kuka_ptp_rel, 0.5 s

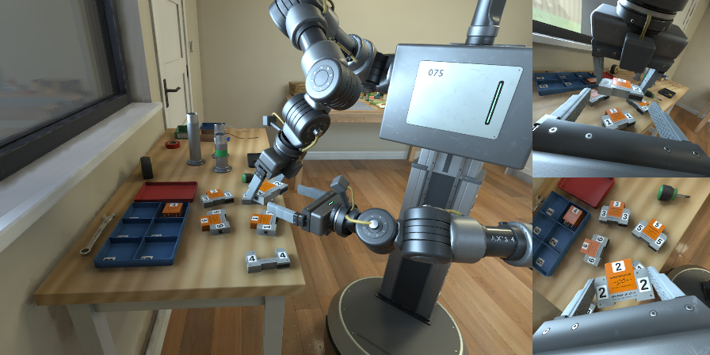R joints 116 10 -135 97 -77 16 75, 541 -281 123, 0 -47 -88, -100 0 0, 89. L joints 53 3 -63 72 -31 17 -136, 540 -211 115, -1 -100 -5, -100 1 0, 102. Torso joints 720. Camera 1023 125 445, -69 -58 -43, -65 76 3

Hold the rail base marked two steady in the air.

R: PTP_REL {A1 0.00, A2 -0.09, A3 0.03, A4 -0.03, A5 -0.04, A6 0.05, A7 0.04}
R: GRIP(79.1)
L: PTP_REL {A1 1.29, A2 -4.95, A3 -1.45, A4 -6.05, A5 1.48, A6 0.73, A7 -0.90}
